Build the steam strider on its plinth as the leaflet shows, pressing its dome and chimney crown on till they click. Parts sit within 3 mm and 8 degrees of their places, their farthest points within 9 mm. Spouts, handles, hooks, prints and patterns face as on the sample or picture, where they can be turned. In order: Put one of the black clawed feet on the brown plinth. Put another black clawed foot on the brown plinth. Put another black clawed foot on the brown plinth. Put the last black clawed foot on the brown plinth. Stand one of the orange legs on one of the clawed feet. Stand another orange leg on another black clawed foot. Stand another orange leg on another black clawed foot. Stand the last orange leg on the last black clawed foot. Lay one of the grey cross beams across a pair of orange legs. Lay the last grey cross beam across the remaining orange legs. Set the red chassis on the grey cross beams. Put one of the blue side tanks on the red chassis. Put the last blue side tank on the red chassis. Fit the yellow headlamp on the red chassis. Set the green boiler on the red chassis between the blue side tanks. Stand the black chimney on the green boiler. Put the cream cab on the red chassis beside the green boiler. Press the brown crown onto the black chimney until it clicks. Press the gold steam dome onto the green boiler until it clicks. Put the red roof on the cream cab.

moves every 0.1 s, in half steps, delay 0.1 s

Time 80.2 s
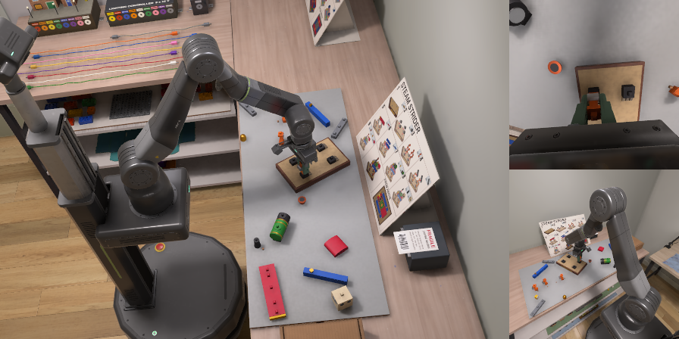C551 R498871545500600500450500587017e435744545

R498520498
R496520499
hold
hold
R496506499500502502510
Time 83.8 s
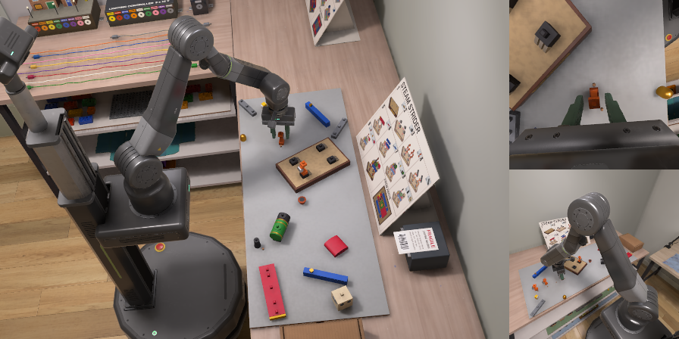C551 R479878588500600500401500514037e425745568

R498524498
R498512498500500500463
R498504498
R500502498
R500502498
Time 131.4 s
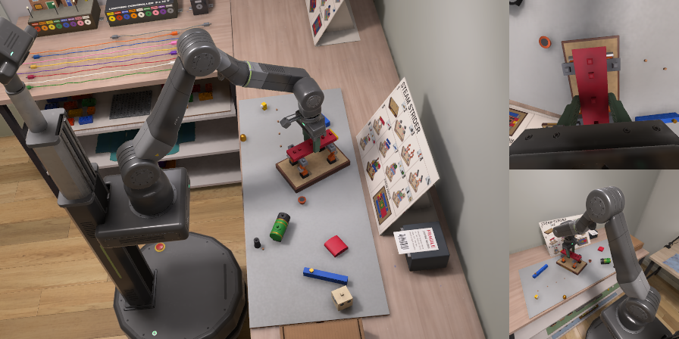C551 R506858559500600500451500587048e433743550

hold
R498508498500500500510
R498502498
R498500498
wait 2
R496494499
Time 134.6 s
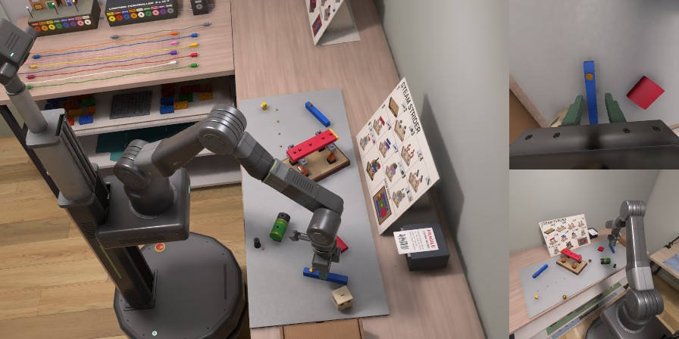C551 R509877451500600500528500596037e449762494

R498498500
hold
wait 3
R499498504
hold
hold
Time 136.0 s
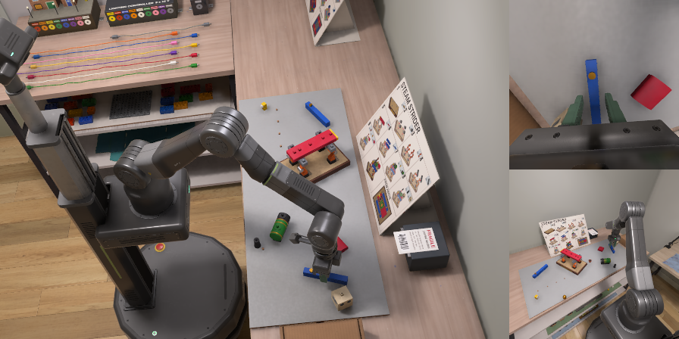C551 R509879451500600500529500596037e449763493

R498506502500500500462
R498506502
R498504502
hold
hold
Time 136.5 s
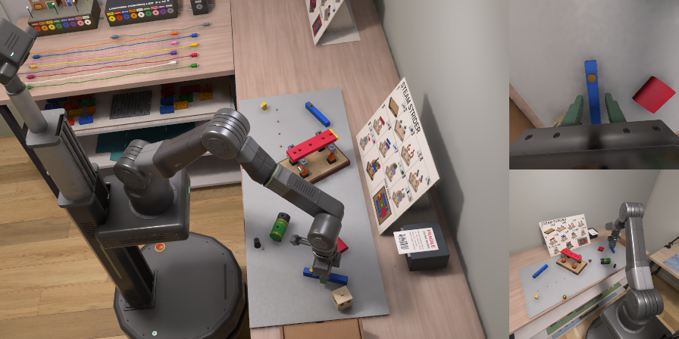C551 R509881451500600500529500596037e450764493

hold
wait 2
R498496500
R498492500
R498482502
R499472508
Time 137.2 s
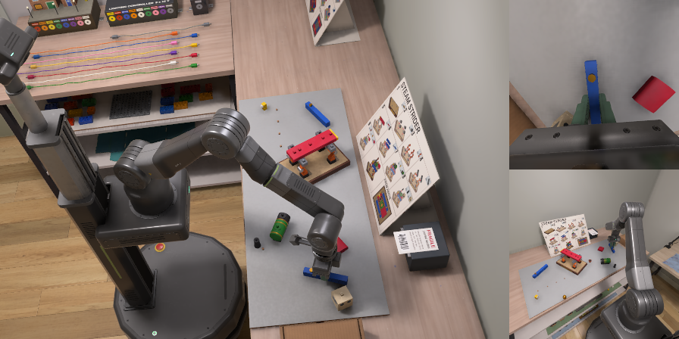C551 R509880451500600500529500596017e450764493

R499462526500496500500
R498454551500488500500
R498450583500480500500
R499450607500476500500
R501452621500472500500
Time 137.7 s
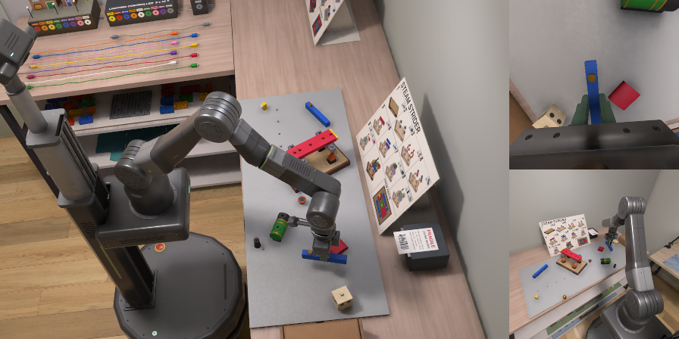C551 R509869464500600500518500598017e446756500

R500454625502470500500
R500454627502470500500
R500452627500472500500
R500452627500472500500
R498454627502470500500
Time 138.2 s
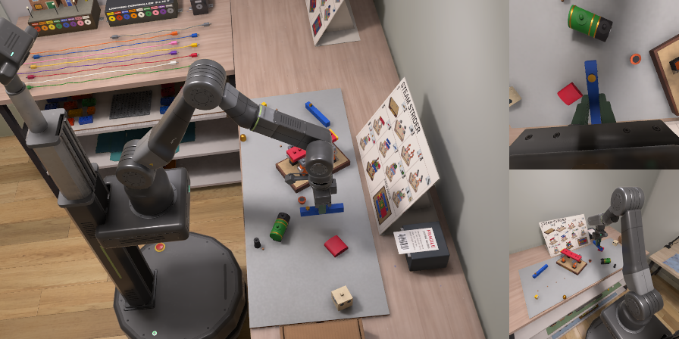C551 R510857498500600499491501600017e438745519

R500460627502470500500
R500466625500470500500
R500478625500472500500
R499488623502472500500
R500496611502474502500
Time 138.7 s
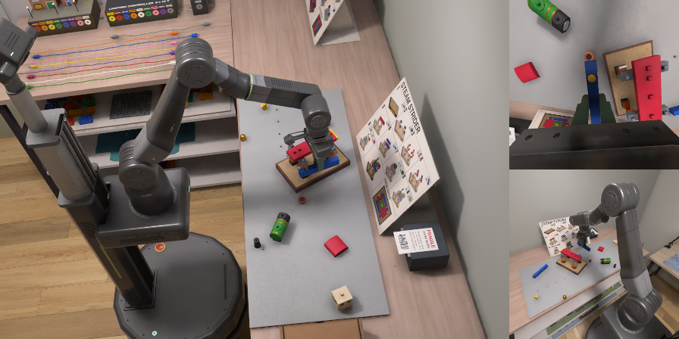C551 R510848533500600499464501593017e432740535

R500500593502478500500
R500510561500486500500
R498516531500492500500
R499510510
R498502500
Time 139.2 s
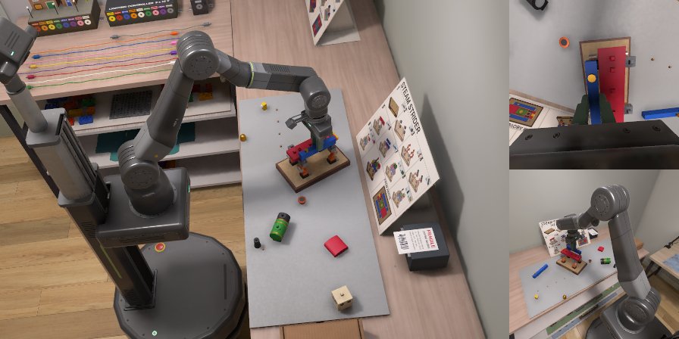C551 R510851551500600500450500587017e432742545

hold
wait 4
R498498496
hold
hold
hold
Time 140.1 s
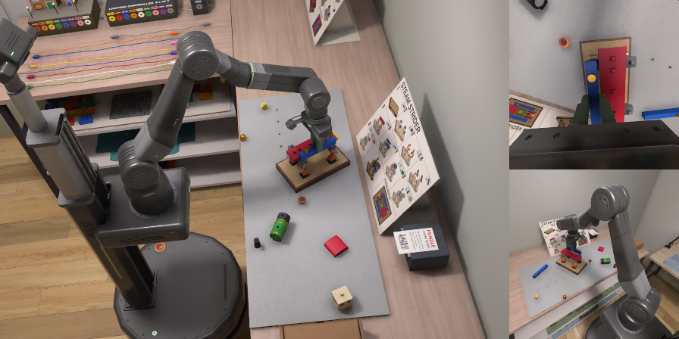C551 R510851551500600500450500587017e432742545

R498506498
R498510498
R498510498
R498506498
R500504500
R502506500
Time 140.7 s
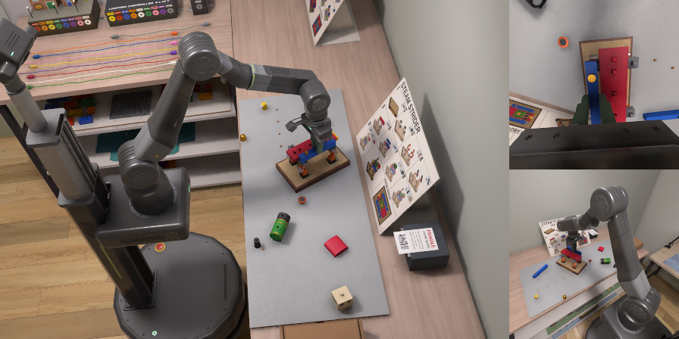C551 R510853551500600500450500587017e433742545

R500516500
R496524499
R496520499
R496516499
hold
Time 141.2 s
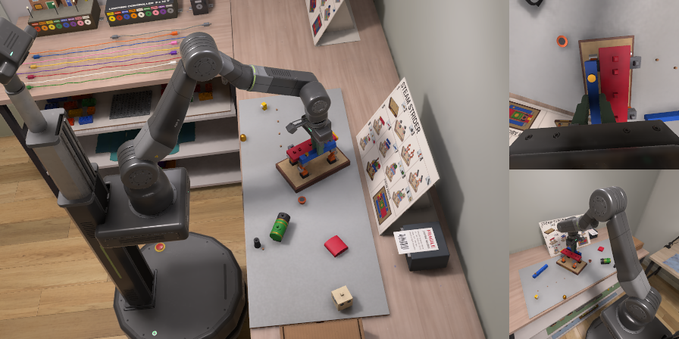C551 R510855551500600500450500587017e435743546

hold
R496508499500500500510
R496502499
R496500499
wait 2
R498494500
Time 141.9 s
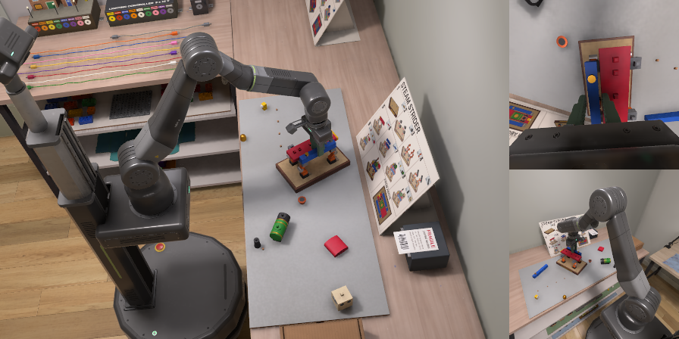C551 R510855551500600500450500587027e434743545

R500482500
R500468504500502500500
R498466518500512500500
R499472536500524500511
R502484562500540500500
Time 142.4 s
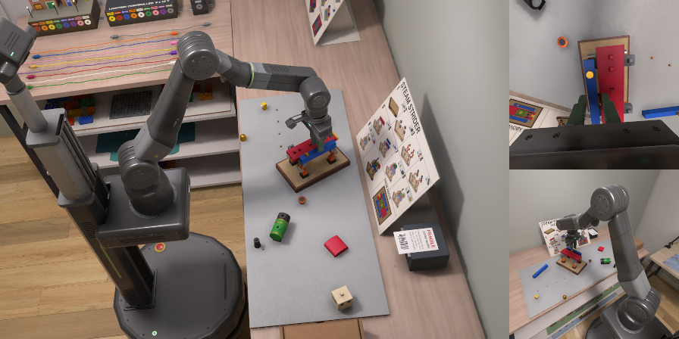C551 R510850552500600500454500589027e432742546

R502494582500554500500
R502500595500562500500
R502500598500564498500
R502500598500564498500
R502508596502564500500
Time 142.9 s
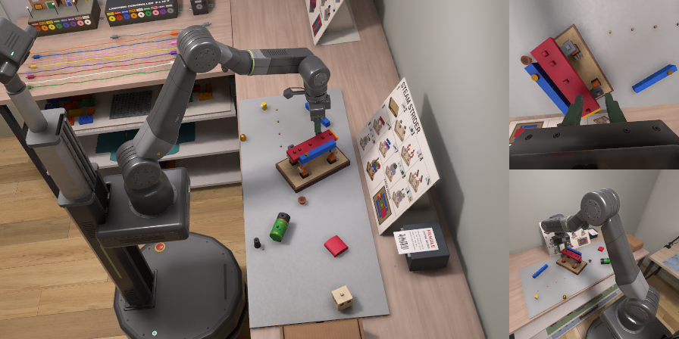C551 R511848575500600500502500600038e432744556

R504530596502564500500
R504554598500564500500
R502572598500564500500
R502582595502564498500
R503584584502558498500
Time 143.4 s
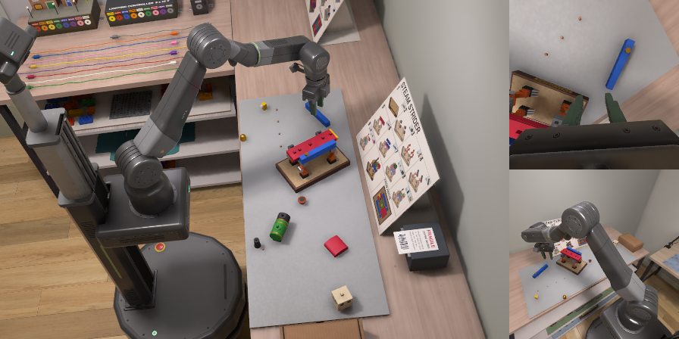C551 R512859602499600499558501581038e437756571

R503578570502548500500
R502556546502532500500
R499530522502516498500
R499508506502506498500
hold
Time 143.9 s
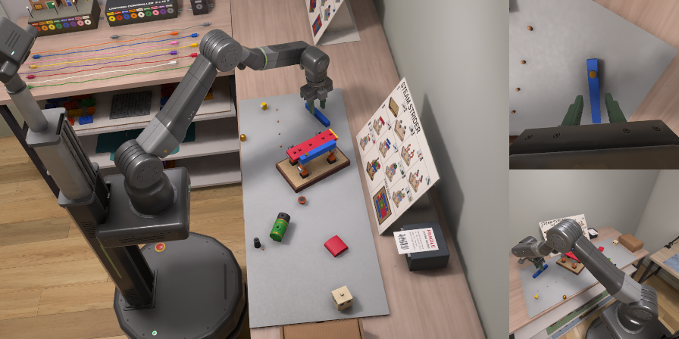C551 R513877618500600500584500554038e442770583

R500498498500500500500
hold
hold
R498502496
R498506496
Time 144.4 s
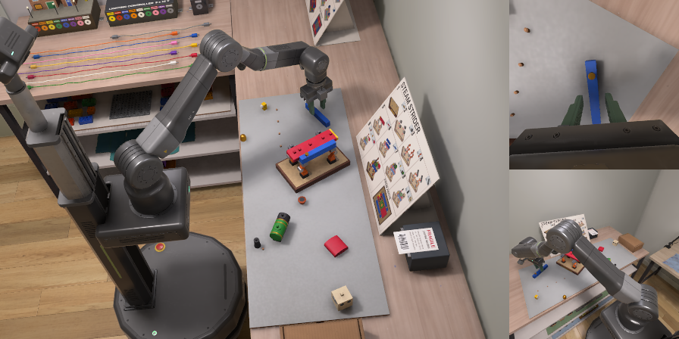C551 R513877619500600500584500554038e442770583

R500510498
R500510498
R498508498
R498506498500500500462
R498504498
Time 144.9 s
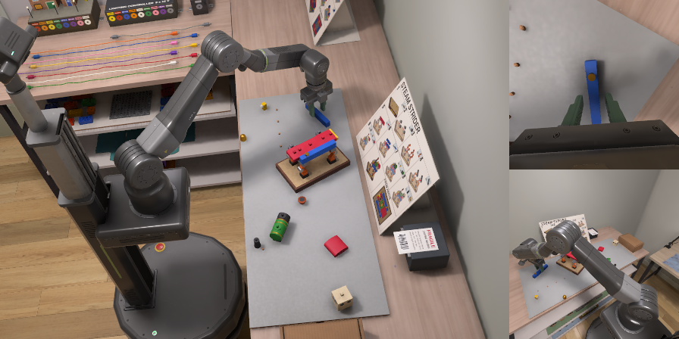C551 R513880618500600500584500554038e442772584

R500504498
hold
hold
R498498498
hold
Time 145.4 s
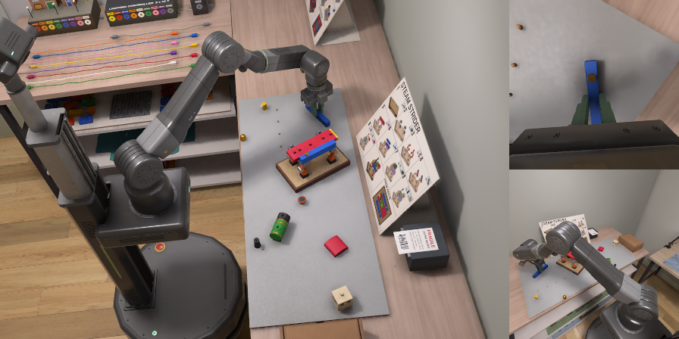C551 R513881618500600500584500554017e443772584

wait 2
R498484498
R497464494500496500500
R494436481500486500500
R489416463500472500500
R485406441502452500500
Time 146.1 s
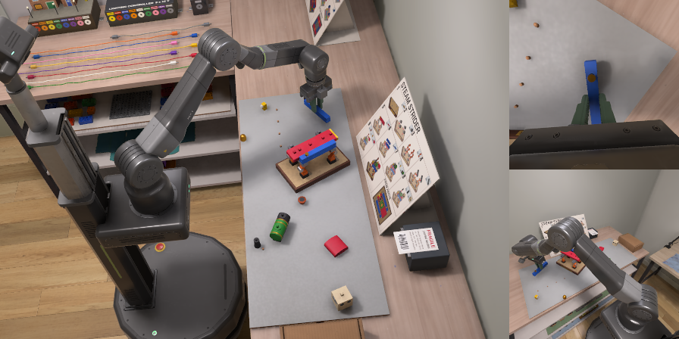C551 R512872616500600500580500560017e441768582

R480406424500436500500
R479408414500428500500
R477414410500426502500
R476438408498424502500
R477466410498424500500
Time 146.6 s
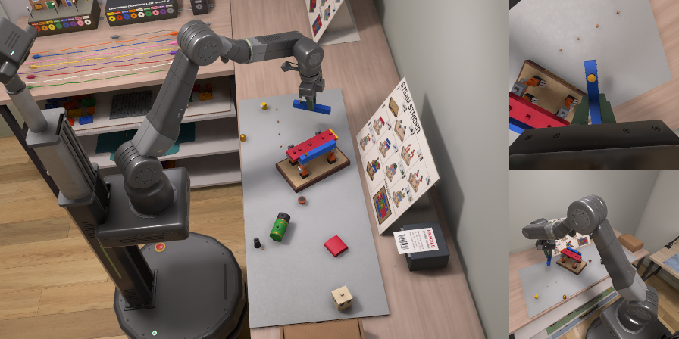C551 R507848595500600501530499595017e431748566

R477486410500424500500
R477496410500424500500
R480510420500432500500
R484520434500442500500
R488524455498462500500
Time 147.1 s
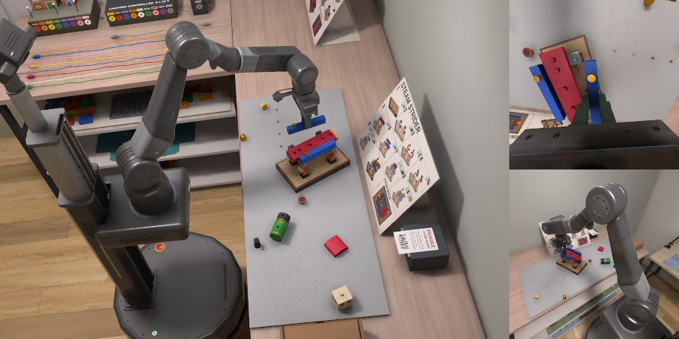C551 R502847572500600501463499593017e425739554

R493522477498480500500
R497514492
hold
hold
hold
R496504499
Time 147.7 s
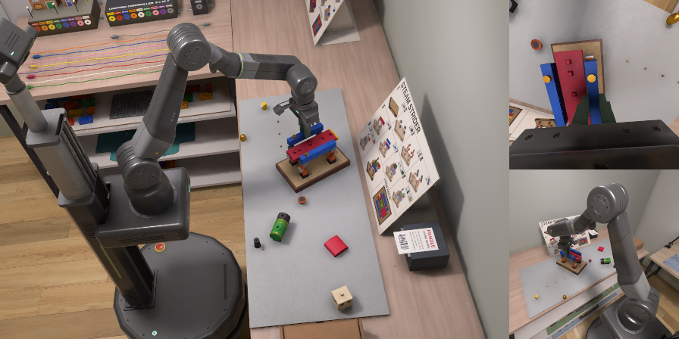C551 R501851567500600500451500587017e426739552

R496510499
R496510499
R498506500
R500504500
R500506500
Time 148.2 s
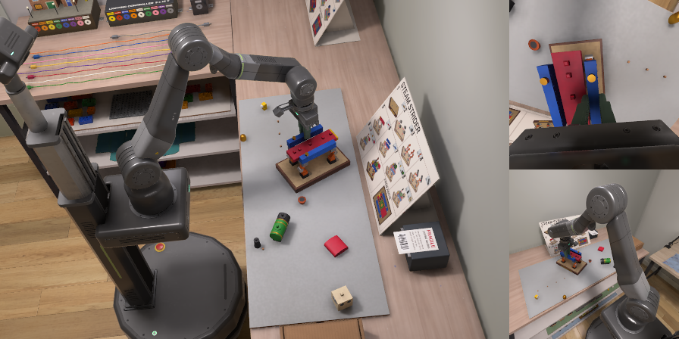C551 R501853567500600500451500587017e427740552

R498516498
R496524497
R496520499
R496516499
hold
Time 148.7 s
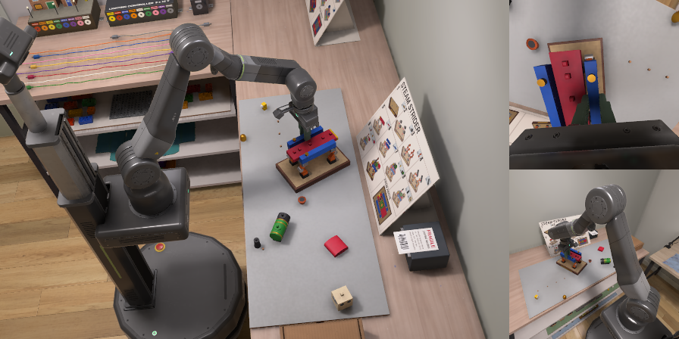C551 R501855567501600500451500587017e428741553

hold
R496508499500500500510
R496502499
R496500499
hold
R498498498
R498494498
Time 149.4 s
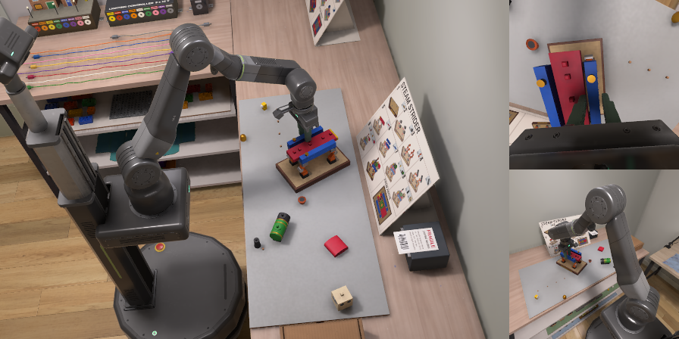C551 R500855567500600500451500587027e428741553

R498482498500498500500
R496468502500496500500
R491460511500484500500
R487460522500468500509
R478474537500448500500
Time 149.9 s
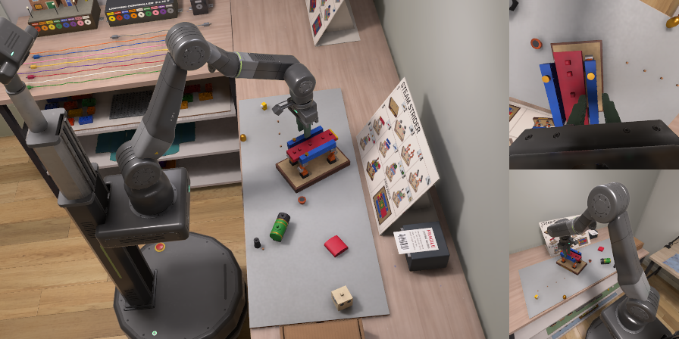C551 R500850568500600500446500584027e425738552

R472492548500430500500
R467498555500420502500
R465498559500418502500
R465498559502416500500
R465500557502416500500
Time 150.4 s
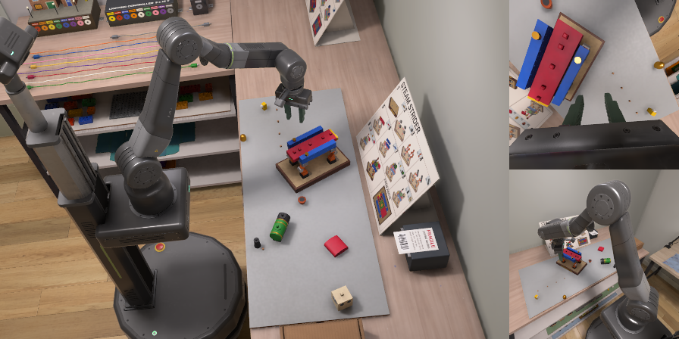C551 R493847582500600500406500535036e420737557

R465500557500416500500
R465500559500416500500
R465502559502418500500
R465506557502418500500
R465518557500416500500
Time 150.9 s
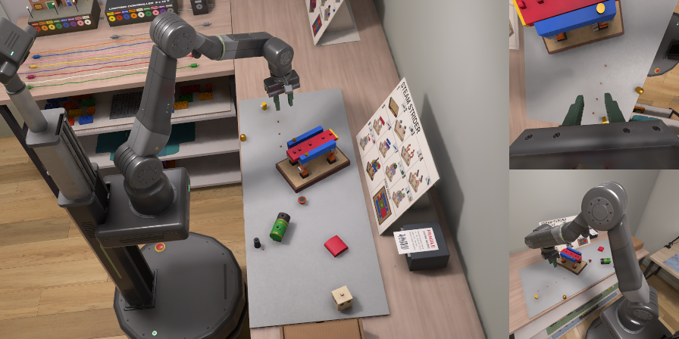C551 R483847598500600500409500458036e415737563

R465530557500416500500
R465544557500416502500
R465554557500416502500
R467558557502416500500
R467558557502416500500
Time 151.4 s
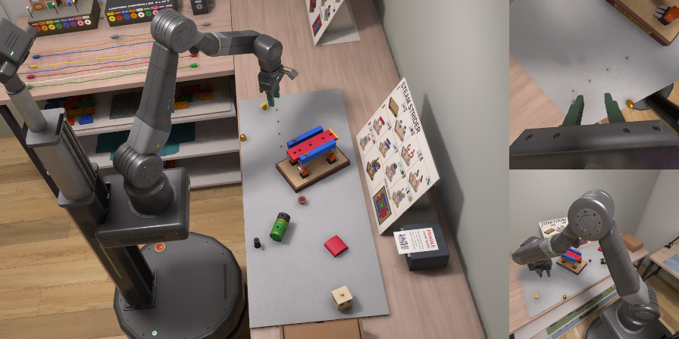C551 R474857614499600499467499406036e414741574

R465558555502418500500
R465556555502418500500
R470548550502426500500
R475536543500438500500
R483522526500460500500
